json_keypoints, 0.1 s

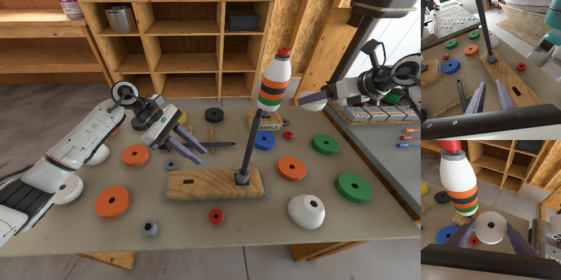R 663 -366 165, 68 22 -70, 32 -95 0, 88. L 465 33 89, -20 -70 -68, -94 33 -6, 30. Base. Head 0 46. Camera 150 0 489, 69 0 -72, 0 -100 0
{"right": {"points": [581.6, -393.1, 248.7, 646.2, -314.8, 164.8, 680.5, -417.5, 165.2]}, "left": {"points": [489.6, 117.5, 170.9, 441.3, 41.7, 87.5, 488.8, 24.9, 90.5]}, "base": [0.0, 0.0, 0.000], "head": [0.001, 0.810]}

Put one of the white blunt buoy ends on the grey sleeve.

{"right": {"points": [556.3, -370.5, 279.4, 612.6, -289.0, 196.2, 654.8, -375.7, 195.8]}, "left": {"points": [492.7, 130.2, 180.1, 455.7, 62.3, 84.9, 504.0, 48.4, 89.4]}, "base": [-0.1, 0.0, 0.000]}
